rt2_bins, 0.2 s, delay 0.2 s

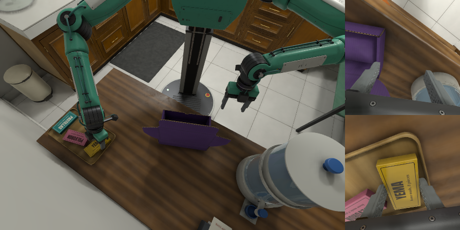R 716 -432 28, 27 -17 -95, 55 84 1, 57. L 520 174 202, 20 -1 -98, 1 100 -1, 78. Base. Camera 910 -56 806, -46 -4 -89, -14 99 3

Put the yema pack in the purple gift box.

0 128 129 156 128 128 128 149 128 128 128 128 128 128 74 128 128 128
